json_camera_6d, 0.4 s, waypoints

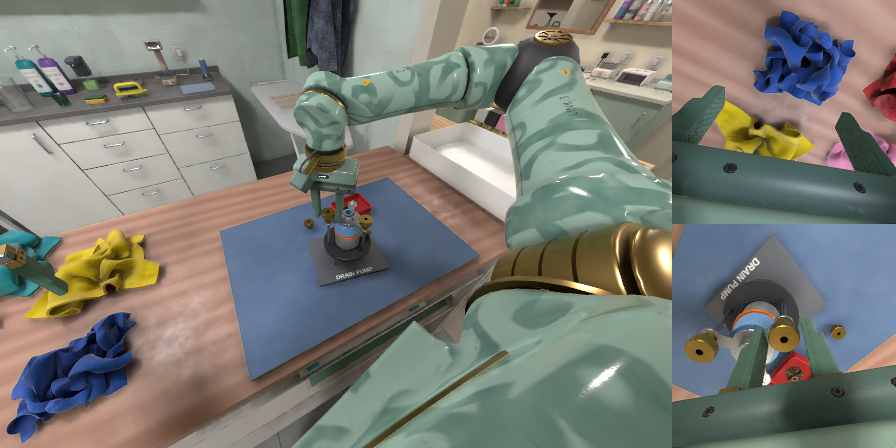R -17 -25 480, 0 69 72, -98 -14 14, 35. L -460 120 305, 0 70 72, -77 46 -44, 110. Base. Head -40 46. Camera 509, 0 -70 -72
{"right": {"position": [-0.017, -0.025, 0.480], "rotation": [-0.201, 0.705, -0.680, -0.980, -0.144, 0.140], "gripper": 0.035}, "left": {"position": [-0.460, 0.120, 0.305], "rotation": [0.638, 0.552, -0.536, -0.770, 0.458, -0.445], "gripper": 0.110}, "base": [0.000, 0.000, 0.000], "head": [-0.691, 0.800]}

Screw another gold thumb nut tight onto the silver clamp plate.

{"right": {"position": [-0.017, -0.025, 0.480], "rotation": [0.471, 0.633, -0.615, -0.882, 0.343, -0.323], "gripper": 0.000}, "left": {"position": [-0.460, 0.120, 0.306], "rotation": [0.638, 0.553, -0.536, -0.770, 0.458, -0.445], "gripper": 0.110}, "base": [0.000, 0.000, 0.000], "head": [-0.691, 0.800]}
